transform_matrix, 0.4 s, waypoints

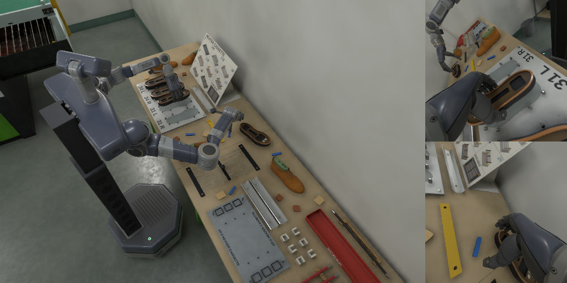R 624 -245 926, 0 0 -100, 89 46 0, 82, tips 15 -2 124, 21 95 126, 4 95 125, -12 96 122, -27 97 106. L 516 174 926, 0 -1 -100, 28 96 -1, 54, tips 16 -13 124, 21 -80 125, 4 -82 125, -13 -83 122, -28 -89 109. Base. Camera -151 -968 2129, 40 47 -79, 74 -67 -2
right matrix: -0.462 0.887 -0.001 0.624 0.887 0.462 0.003 -0.245 0.004 0.000 -1.000 0.926; gripper: 0.082; thumb: 0.015 -0.002 0.124; index: 0.021 0.095 0.126; middle: 0.004 0.095 0.125; ring: -0.012 0.096 0.122; little: -0.027 0.097 0.106
left matrix: -0.960 0.281 -0.001 0.516 0.281 0.960 -0.008 0.174 -0.002 -0.008 -1.000 0.926; gripper: 0.054; thumb: 0.016 -0.013 0.124; index: 0.021 -0.080 0.125; middle: 0.004 -0.082 0.125; ring: -0.013 -0.083 0.122; little: -0.028 -0.089 0.109
base: 0.000 0.000 0.000

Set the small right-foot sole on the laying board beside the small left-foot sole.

right matrix: -0.042 0.999 0.002 0.696 0.999 0.042 0.002 -0.350 0.002 0.002 -1.000 0.919; middle: 0.003 0.096 0.125; little: -0.028 0.097 0.106
left matrix: -0.960 0.281 -0.001 0.516 0.281 0.960 -0.008 0.174 -0.002 -0.007 -1.000 0.926; gripper: 0.039; thumb: 0.015 -0.027 0.123; index: 0.020 -0.072 0.124; middle: 0.004 -0.079 0.124; ring: -0.013 -0.081 0.122
